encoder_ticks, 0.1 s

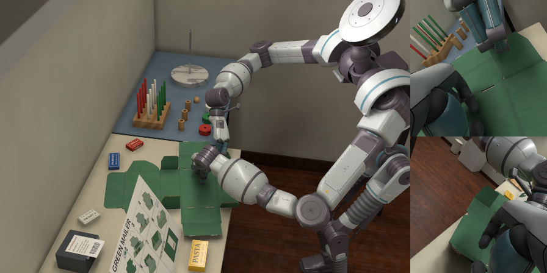R joints 75 53 -66 111 91 -51 -42, 608 -102 853, 7 12 -99, 9 99 13, 12, tips 24 34 134, 26 79 135, 8 54 92. L joints 71 29 -58 90 77 -62 -42, 711 -24 801, 7 -7 -100, -10 99 -7, 6, tips 23 -39 131, 27 -77 134, 9 -54 89. Torso joints 466. Base. Camera 1009 1579 2243, -15 -79 -60, -99 17 3
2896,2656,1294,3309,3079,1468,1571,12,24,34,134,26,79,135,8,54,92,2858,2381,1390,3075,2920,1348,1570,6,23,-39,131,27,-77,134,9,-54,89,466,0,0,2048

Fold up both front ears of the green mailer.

2895,2614,1300,3303,3072,1483,1592,5,25,41,132,26,79,135,8,54,93,2853,2379,1389,3069,2923,1353,1563,7,24,-39,133,27,-77,135,9,-54,90,465,0,0,2048
